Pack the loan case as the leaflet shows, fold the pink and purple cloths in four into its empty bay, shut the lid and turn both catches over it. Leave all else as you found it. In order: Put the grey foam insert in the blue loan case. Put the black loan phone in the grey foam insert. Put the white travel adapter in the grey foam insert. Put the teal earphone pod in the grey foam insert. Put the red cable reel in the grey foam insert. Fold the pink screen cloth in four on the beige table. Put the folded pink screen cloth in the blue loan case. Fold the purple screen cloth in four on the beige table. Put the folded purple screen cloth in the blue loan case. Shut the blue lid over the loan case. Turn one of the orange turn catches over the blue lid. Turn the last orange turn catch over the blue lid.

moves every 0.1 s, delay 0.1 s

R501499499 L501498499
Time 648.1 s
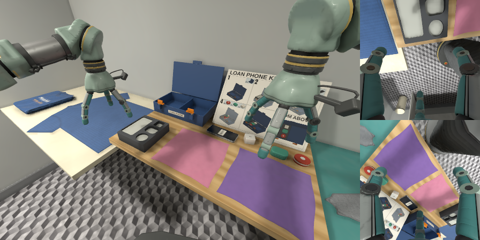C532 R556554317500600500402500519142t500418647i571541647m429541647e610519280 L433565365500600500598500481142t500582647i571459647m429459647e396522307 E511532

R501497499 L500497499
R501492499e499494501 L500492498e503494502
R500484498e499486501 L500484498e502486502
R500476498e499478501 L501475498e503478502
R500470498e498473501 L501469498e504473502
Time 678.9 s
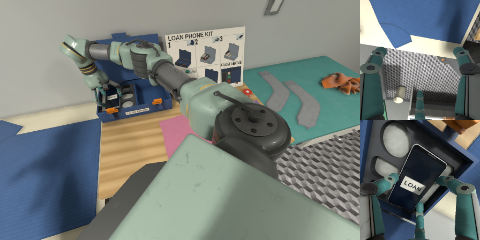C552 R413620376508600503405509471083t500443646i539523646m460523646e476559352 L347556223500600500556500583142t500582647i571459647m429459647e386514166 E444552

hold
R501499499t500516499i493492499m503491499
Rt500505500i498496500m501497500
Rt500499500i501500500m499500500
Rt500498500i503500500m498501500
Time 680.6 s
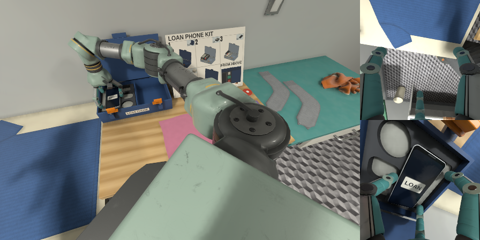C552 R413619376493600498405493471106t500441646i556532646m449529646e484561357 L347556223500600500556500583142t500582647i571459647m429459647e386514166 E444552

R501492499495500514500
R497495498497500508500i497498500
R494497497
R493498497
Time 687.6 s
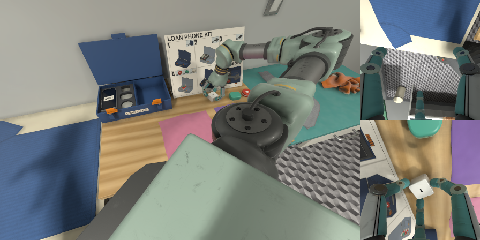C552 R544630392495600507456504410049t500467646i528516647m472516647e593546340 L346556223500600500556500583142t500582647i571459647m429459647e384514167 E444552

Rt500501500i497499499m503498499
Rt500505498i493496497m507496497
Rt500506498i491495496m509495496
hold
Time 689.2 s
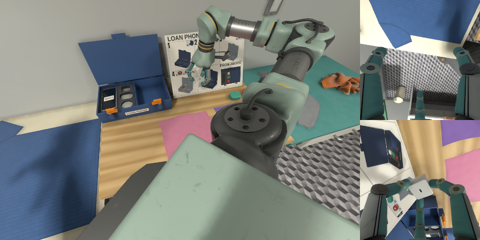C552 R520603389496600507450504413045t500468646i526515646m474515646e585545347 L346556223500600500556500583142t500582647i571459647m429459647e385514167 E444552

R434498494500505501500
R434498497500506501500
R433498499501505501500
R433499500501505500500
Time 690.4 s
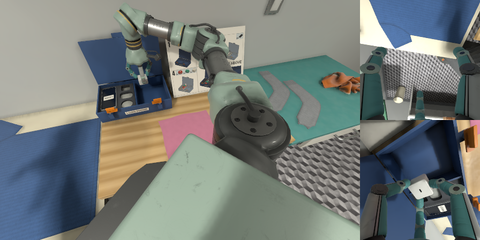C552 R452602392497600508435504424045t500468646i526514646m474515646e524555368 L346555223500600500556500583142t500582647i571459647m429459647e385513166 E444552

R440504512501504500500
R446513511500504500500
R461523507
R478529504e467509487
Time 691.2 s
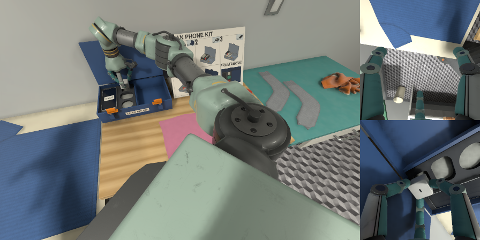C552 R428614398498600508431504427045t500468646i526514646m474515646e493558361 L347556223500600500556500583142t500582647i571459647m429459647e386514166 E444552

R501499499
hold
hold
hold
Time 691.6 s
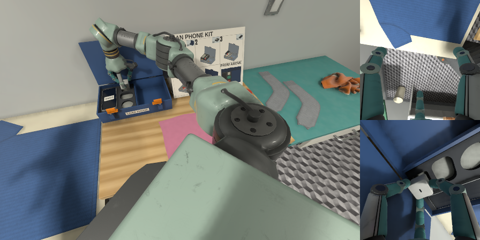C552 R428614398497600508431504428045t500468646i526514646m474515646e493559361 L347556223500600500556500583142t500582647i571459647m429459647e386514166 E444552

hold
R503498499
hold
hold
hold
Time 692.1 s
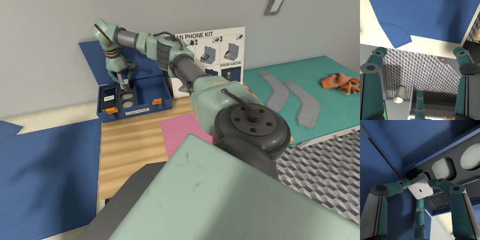C552 R428614398497600508431504428045t500468646i526514646m474515646e494559362 L347556223500600500556500583142t500582647i571459647m429459647e385514166 E444552

R501501497
R501504496501500499500
R501504496
hold
hold
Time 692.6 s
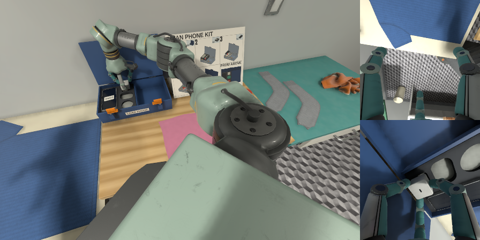C552 R428615397498600509431505428045t500468646i526514646m474515646e494559362 L347556223500600500556500583142t500582647i571459647m429459647e385514166 E444552

hold
R500499499500499500500
hold
hold
hold
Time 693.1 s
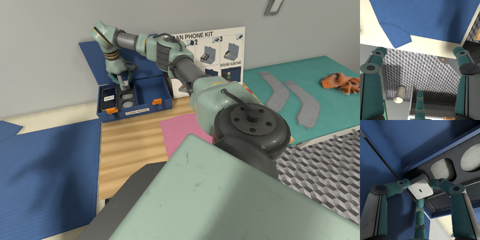C552 R428616397498600509432506427045t500468646i526514646m474515646e493559361 L347556223500600500556500583142t500582647i571459647m429459647e385514166 E444552

hold
R500499498499500500500t500507498i493496498m506495498
R500502498
R501506498
R501510499
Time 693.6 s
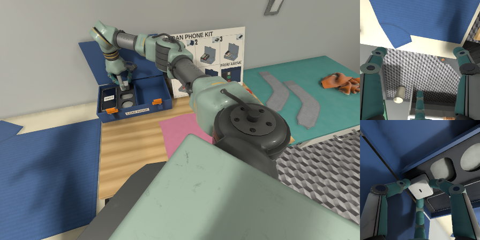C552 R427616397498600508432505427045t500468646i526514646m474514646e493559361 L347556223500600500556500583142t500582647i571459647m429459647e385514166 E444552

R502511499
hold
R501507499 L501499500
Ri495496499m506496499
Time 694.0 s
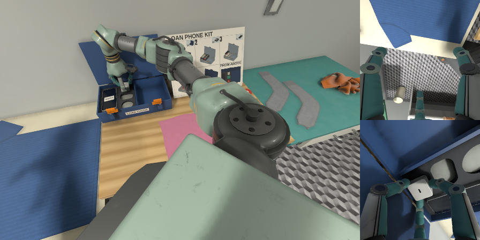C552 R427619397498600508432505427045t500467646i525514646m474514646e492561361 L347556223500600500556500583142t500582647i571459647m429459647e385514166 E444552

hold
hold
hold
R502497499
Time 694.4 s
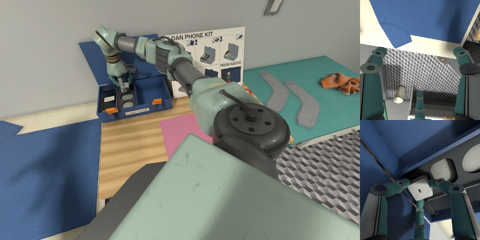C552 R427619397498600508432505427045t500467646i525514646m474514646e492561361 L347556223500600500556500583142t500582647i571459647m429459647e385514166 E444552

R502492499
R502488499
R501486499
hold
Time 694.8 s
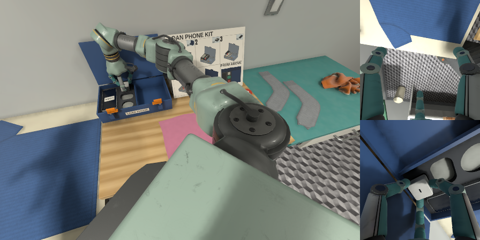C552 R428617397498600508432505427045t500468646i526514646m474515647e493560361 L347556223500600500556500583142t500582647i571459647m429459647e385514166 E444552

hold
R502497499
hold
R501498499m506494498
hold
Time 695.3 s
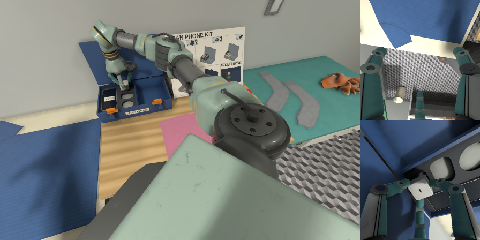C552 R428615397498600508432505427045t500468646i526514646m474515647e493559361 L347556223500600500556500583142t500582647i571459647m429459647e385514166 E444552

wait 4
R502499499501500500500
R504500499501499499500
hold
hold
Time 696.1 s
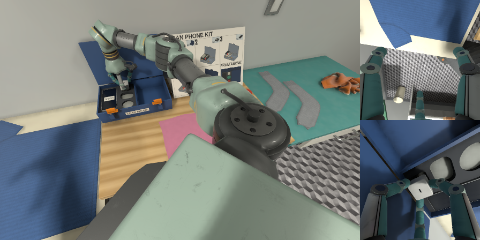C552 R428616397499600509432506427045t500468646i525514646m474514647e493559361 L347556223500600500556500583142t500582647i571459647m429459647e385514166 E444552

hold
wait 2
R502499499500500499500
R502503499
R501506499
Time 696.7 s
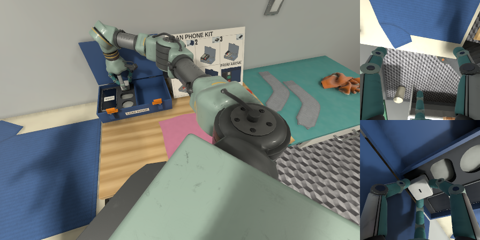C552 R428616397500600509433506426045t500468646i525514646m474514647e493559361 L347556223500600500556500583142t500582647i571459647m429459647e385514166 E444552

R501509499
R501509499
R501507499
hold
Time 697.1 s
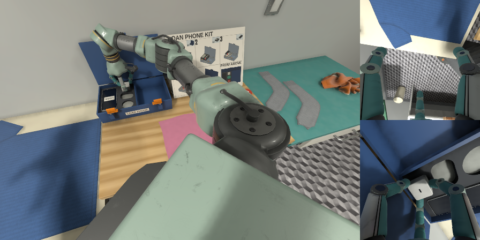C552 R428619397500600509433507426045t500468646i525514646m474514647e492560361 L347556223500600500556500583142t500582647i571459647m429459647e385514166 E444552

hold
hold
Ri496496499
hold
Rt500504499i498498499m503497499
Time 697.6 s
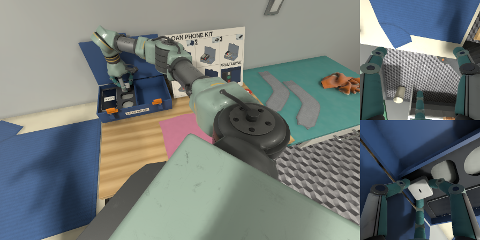C552 R428620397500600509433507426045t500468646i525514646m474514647e492561361 L347556223500600500556500583142t500582647i571459647m429459647e385514166 E444552

Rt500499500i499500500m500499500
Rt500498500i501501500m499501500
Rt500497500i503501500m498501500
Ri503501500m498502500
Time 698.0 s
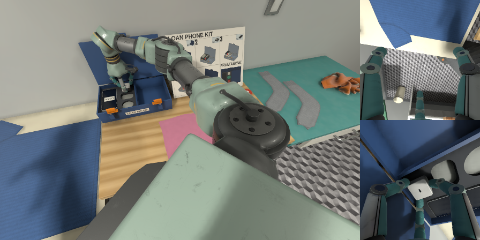C552 R428620397500600509433507426047t500466647i526514646m473515647e492561361 L347556223500600500556500583142t500582647i571459647m429459647e385514166 E444552

Rm498501500
Rt500501500i502501500
hold
R502491499i502501500
R502478499
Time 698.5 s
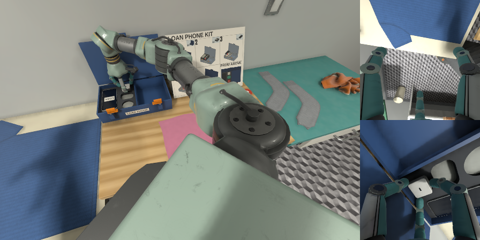C552 R428620397500600509433507426051t500465647i528515646m471516647e492561361 L347556223500600500556500583142t500582647i571459647m429459647e385514166 E444552

R508465497i502502501m498501500
R520459494500501500500i501502500m499501499
R536465489
R552478485499502500500
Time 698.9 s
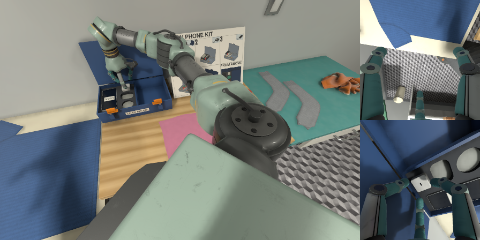C552 R430611396500600509433507426053t500465646i530517647m470517647e496556362 L347556223500600500556500583142t500582647i571459647m429459647e386514166 E444552

R562490482
R567497481498501500500
R568499481498501500500
R568499481498502500500
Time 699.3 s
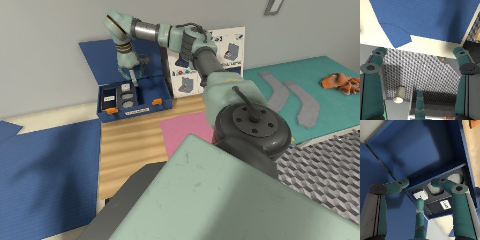C552 R449606391500600509431507428053t500465646i530518646m470517646e517555368 L347556223500600500556500583142t500582647i571459647m429459647e385514166 E444552

R568498482
R568499484498502500500
R569499486
R569499488498501500500
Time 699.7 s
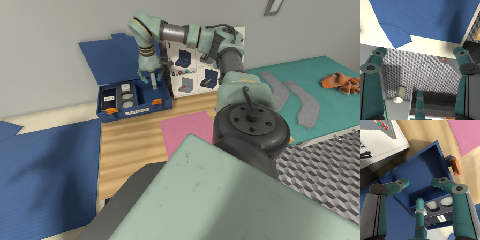C552 R471606385500600507430505429053t500465646i530518646m470517646e541555367 L347556223500600500556500583142t500582647i571459647m429459647e385514166 E444552

R569499490498501500500
R569498492498502500500
R569499494
R569498497499502499500
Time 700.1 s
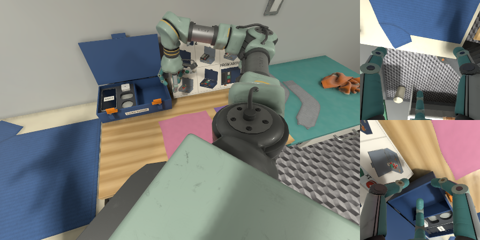C552 R495606382500600505429504430053t500465646i530518646m470517646e563552361 L346556223500600500556500583142t500582647i571459647m429459647e385514166 E444552

R569499499
R570498502499502500500
R570499504498502500500e545488464
R569498507
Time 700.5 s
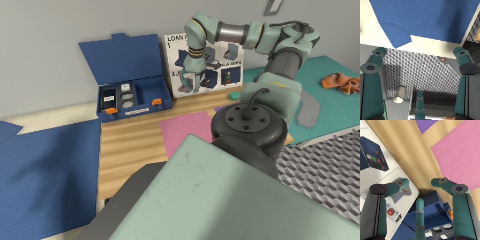C552 R518606382500600504427503431053t500465646i530518646m470517646e582547350 L346556223500600500556500583142t500582647i571459647m429459647e385514166 E444552

R568499509499501500500
R568498512499502500500
R568499514
R567498516499502500500
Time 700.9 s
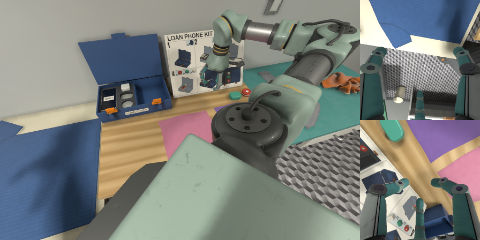C552 R541606385500600502426501433053t500465646i530518646m470517646e594542338 L346556223500600500556500583142t500582647i571459647m429459647e384514167 E444552

R567501517499502499500e512495484
R566504518e509499488
R557514516499501500500
R543529512499501500500
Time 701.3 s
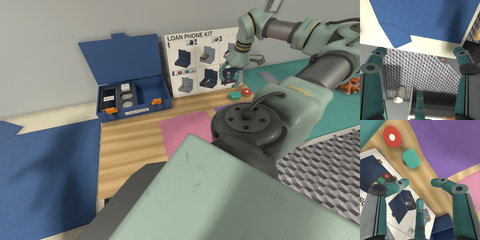C552 R564606391500600501425500434053t500465646i530518646m470517646e600540331 L346556223500600500556500583142t500582647i571459647m429459647e384514167 E444552

R526538507
R512540502
R503530500
hold
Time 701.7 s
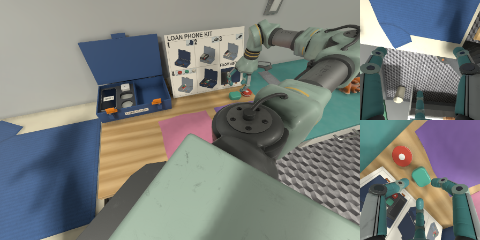C552 R575618395499600499424499435053t500465646i530518646m470517646e600543331 L346556223500600500556500583142t500582647i571459647m429459647e384514167 E444552

R500505498
hold
hold
R500498499
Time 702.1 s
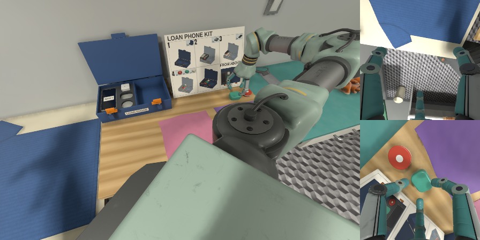C552 R575622395500600500424500435053t500465646i530518646m470517646e600545331 L346556223500600500556500583142t500582647i571459647m429459647e384514167 E444552

hold
hold
hold
R499498499
hold
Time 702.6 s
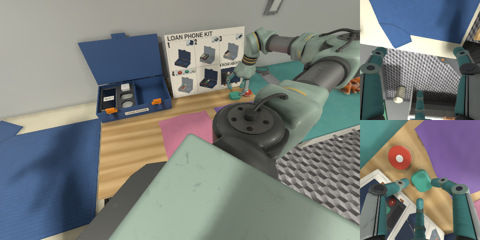C552 R575622395500600500424500435053t500465646i530518646m470517646e600545331 L346556223500600500556500583142t500582647i571459647m429459647e384514167 E444552

hold
hold
R500507499t500495500i504502500m496503500
R500516499t500493500i506503500m494504500
R500522499e497511505
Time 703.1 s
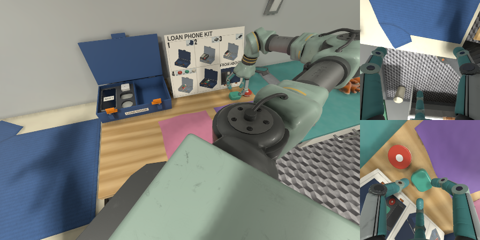C552 R575623395500600500424500435055t500465647i530518646m469518646e600545332 L346556223500600500556500583142t500582647i571459647m429459647e384514167 E444552

R500522499501499500500i504502500
R500514499
Rt500499500
hold
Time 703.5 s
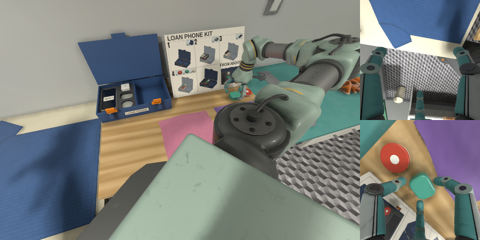C552 R575630395500600500424500435067t500459646i536521646m464521646e599548333 L346556223500600500556500583142t500582647i571459647m429459647e384514167 E444552

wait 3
R501499499
R501499498
R501499498
hold
hold
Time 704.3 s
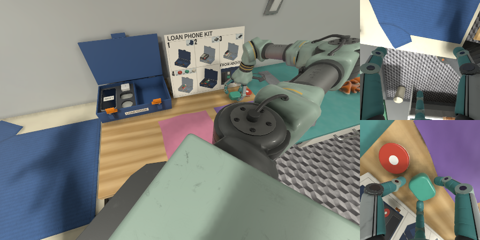C552 R575631395500600500425500434068t500458646i536521646m464521646e599548333 L346556223500600500556500583142t500582647i571459647m429459647e384514167 E444552

Rt500504500i497498500m503498500
Rt500505500i496498500m504498500
hold
Rt500505500i496498500m504498500
Rt500505500i496498500m504498500
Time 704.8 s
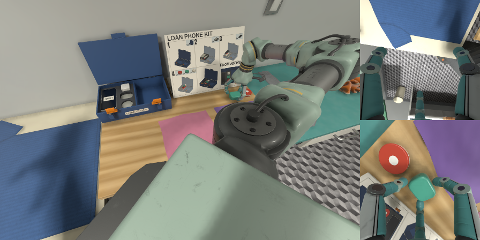C552 R575631395500600500425500434060t500463647i533519646m467519646e599548333 L346556223500600500556500583142t500582647i571459647m429459647e384514167 E444552

Rt500505500i496498500m504498500
Rt500502500i496498500m504498500
Rt500502499i497498499m503498499
Rt500506498i493495498m507495498
Rt500507498i492495498m508495498
R500496499
R500484499
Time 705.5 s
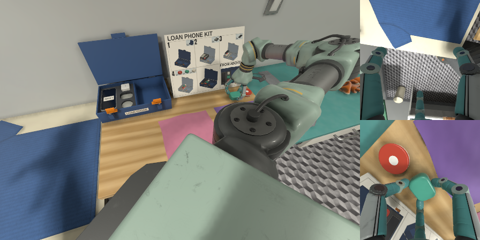C552 R575631395500600500425500434053t500466646i530517646m470517646e599548333 L346556223500600500556500583142t500582647i571459647m429459647e384514167 E444552

R500468499
R500451498
R498440498e503482494
R487439497e500484498
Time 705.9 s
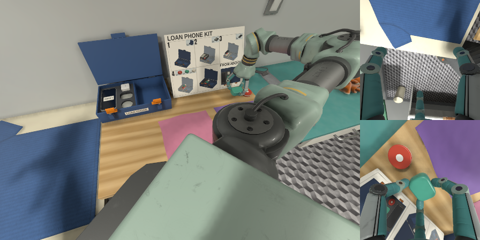C552 R575620395500600500425500434053t500467646i530517647m470517646e600545331 L346556223500600500556500583142t500582647i571459647m429459647e384514167 E444552

R472446497
R454463495500499500500
R441480495
R434493494500498500500
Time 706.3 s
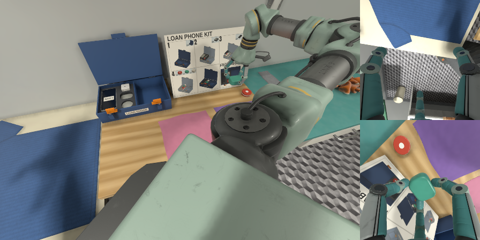C552 R565604394500600501425501434053t500466646i530517647m470517646e599540331 L346556223500600500556500583142t500582647i571459647m429459647e384514167 E444552

R432498494
R431499494
R431498493500499501500
R431498493
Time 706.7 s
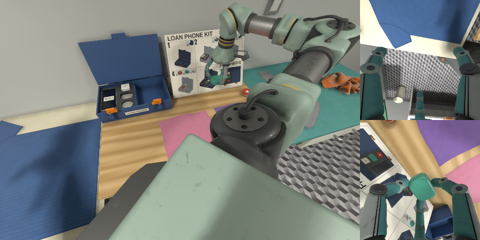C552 R542603393500600501426501433053t500467646i530517647m470517646e592541340 L346556223500600500556500583142t500582647i571459647m429459647e384514167 E444552

R431498493500498501500
R431498494
R431499494
R431499494500499500500
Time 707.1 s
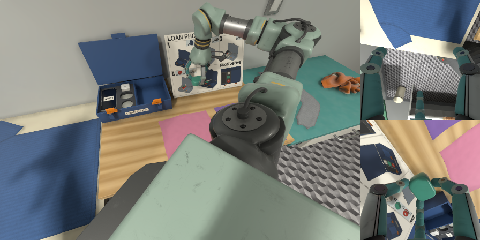C552 R518603391500600500427500432053t500467646i530517647m470517646e580546351 L346556223500600500556500583142t500582647i571459647m429459647e385514167 E444552

R431499493
R431498493500498500500
R431498493e437513524
R431497493
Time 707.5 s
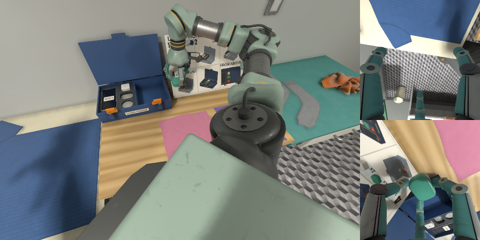C552 R495603389500600500428500431053t500467646i530517647m470517646e562553361 L346556223500600500556500583142t500582647i571459647m429459647e385514166 E444552

R431497494500499501500
R432498494500498501500
R432499494
R432498494
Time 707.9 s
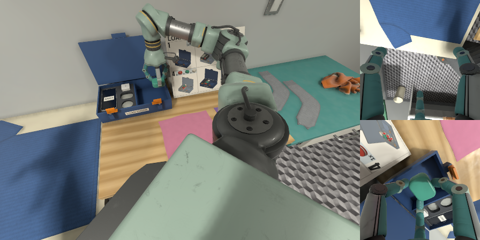C552 R471603387500600500429500429053t500467646i530517647m470517646e541556367 L346556223500600500556500583142t500582647i571459647m429459647e385514166 E444552

R431498493501499500500
R431499493501498500500
R433501493m508497498
R441511494
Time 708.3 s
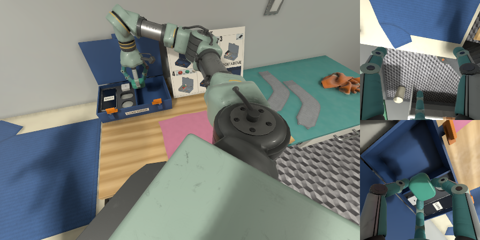C552 R448603385500600500430500428053t500467646i530517647m470517646e518557368 L347556223500600500556500583142t500582647i571459647m429459647e385514166 E444552

R452521495
R471530497
R487531499
R498522500
